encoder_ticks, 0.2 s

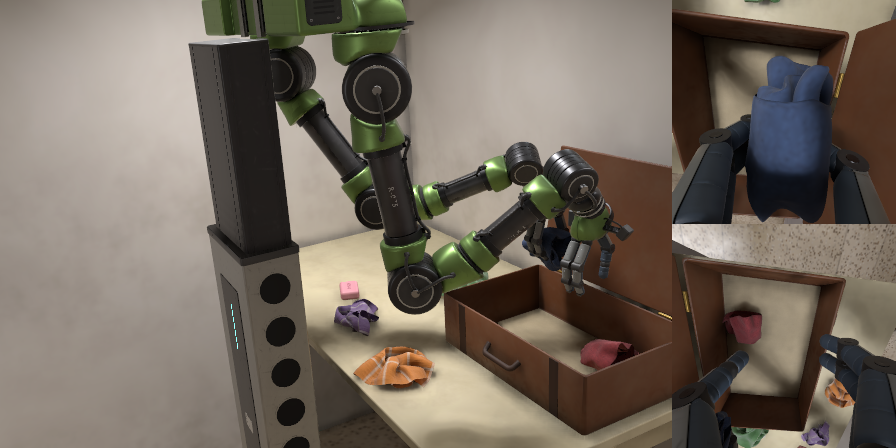R joints 29 1 128 25 -96 150, 444 -367 262, 0 0 -100, -98 -21 0, 78, tips 0 -48 146, 12 47 147, -12 47 147. L joints -41 26 86 -26 -81 -141, 551 -132 222, 0 0 -100, 100 2 0, 15, tips 0 16 145, 12 -17 146, -12 -15 146. Torso joints 711. Base. Camera -477 -1268 815, 38 87 -31, 90 -43 -9
2375,2060,3507,2332,953,3750,78,0,-48,146,12,47,147,-12,47,147,1576,2347,3022,1752,1126,449,15,0,16,145,12,-17,146,-12,-15,146,711,0,0,2048

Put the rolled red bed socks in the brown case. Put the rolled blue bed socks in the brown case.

2375,2060,3506,2333,953,3749,78,0,-49,146,12,47,147,-12,47,147,1567,2356,2946,1744,1184,482,0,0,10,143,12,-13,145,-12,-11,145,711,0,0,2048
